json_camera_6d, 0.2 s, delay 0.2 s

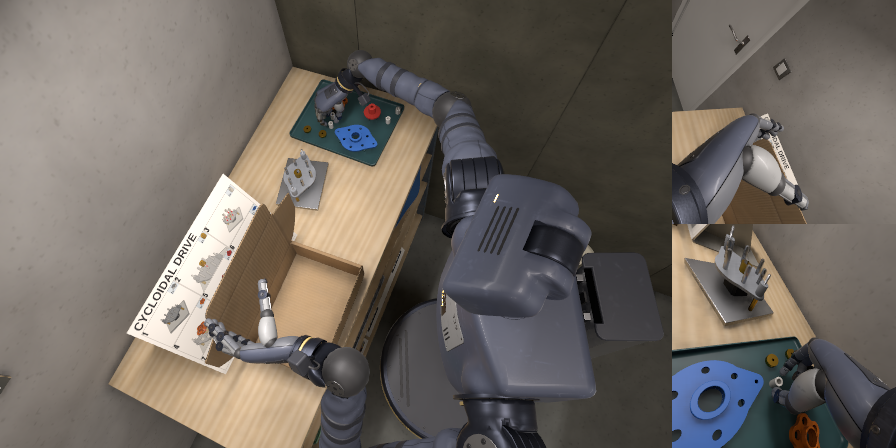R -17 -321 1417, 6 41 91, -96 27 -6, 10, tips 15 29 124, 15 65 126, 6 43 74, -10 40 66, -22 39 59. L -170 141 781, -50 -74 44, 78 -61 -13, 96, tips 15 12 123, 21 -106 124, 4 -106 125, -13 -107 122, -28 -104 102. Base. Camera 1198, -11 -39 -91
{"right": {"position": [-0.017, -0.321, 1.417], "rotation": [0.272, 0.872, -0.408, -0.960, 0.273, -0.057], "gripper": 0.010, "thumb": [0.015, 0.029, 0.124], "index": [0.015, 0.065, 0.126], "middle": [0.006, 0.043, 0.074], "ring": [-0.010, 0.040, 0.066], "little": [-0.022, 0.039, 0.059]}, "left": {"position": [-0.170, 0.141, 0.781], "rotation": [-0.362, -0.282, -0.888, 0.785, -0.607, -0.127], "gripper": 0.096, "thumb": [0.015, 0.012, 0.123], "index": [0.021, -0.106, 0.124], "middle": [0.004, -0.106, 0.125], "ring": [-0.013, -0.107, 0.122], "little": [-0.028, -0.104, 0.102]}, "base": [0.000, 0.000, 0.000]}

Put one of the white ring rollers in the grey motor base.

{"right": {"position": [-0.017, -0.318, 1.424], "rotation": [0.271, 0.872, -0.407, -0.960, 0.273, -0.056], "gripper": 0.009, "thumb": [0.015, 0.031, 0.124], "index": [0.015, 0.062, 0.126], "middle": [0.005, 0.044, 0.074], "ring": [-0.010, 0.040, 0.066], "little": [-0.021, 0.039, 0.059]}, "left": {"position": [-0.170, 0.141, 0.781], "rotation": [-0.362, -0.282, -0.889, 0.785, -0.606, -0.127], "gripper": 0.096, "thumb": [0.015, 0.012, 0.123], "index": [0.021, -0.106, 0.124], "middle": [0.004, -0.106, 0.125], "ring": [-0.013, -0.107, 0.122], "little": [-0.028, -0.104, 0.102]}, "base": [0.000, 0.000, 0.000]}
